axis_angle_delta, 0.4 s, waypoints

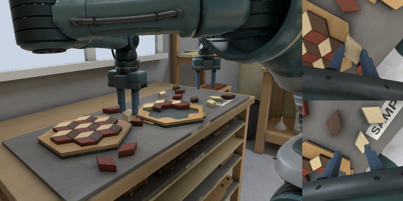R 454 -183 100, 0 -1 -100, -60 -80 1, 51. L 397 243 98, 0 0 -100, -91 -42 -1, 35. Base. Camera -160 575 314, 77 -58 -28, -61 -80 -2

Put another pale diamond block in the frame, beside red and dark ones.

right position: -0.6 -8.2 0.0; rotation: 0.00 0.00 -1.00 25.9
left position: 5.2 -13.5 0.0; rotation: 0.00 -0.01 -1.00 23.5; gripper: 0.0
